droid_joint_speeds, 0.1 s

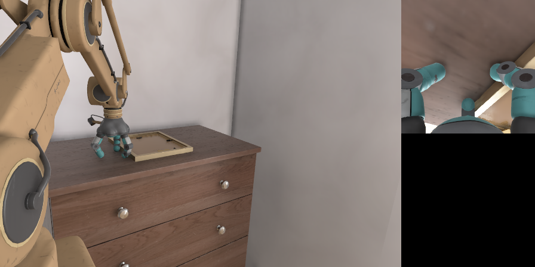R joints -60 59 118 0 90 60, 379 618 20, 0 0 -100, 100 0 0, 69, tips 0 -46 119, 39 22 119, -39 22 119. Torso joints 163. Camera 72 -307 340, 57 78 -25, 81 -58 5

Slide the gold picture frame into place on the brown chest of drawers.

[0.02, 0.04, -0.04, 0.00, 0.00, -0.02, 0.47, 0.000, 0.000, 0.000, 0.000, 0.000, 0.000, 0.000, 0.000, 0.000, 0.000]
